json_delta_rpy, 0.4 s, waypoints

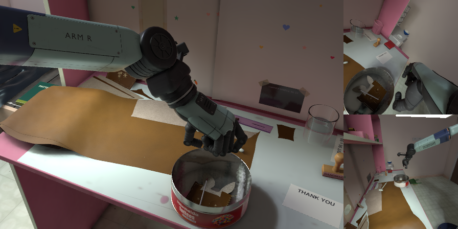R 429 571 193, 5 0 -100, 99 12 5, 27, tips 16 18 107, 16 76 108, 6 43 74, -10 40 66, -21 39 60. Camera 566 71 675, -33 72 -61, 91 42 0

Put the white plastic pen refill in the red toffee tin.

{"done": true}
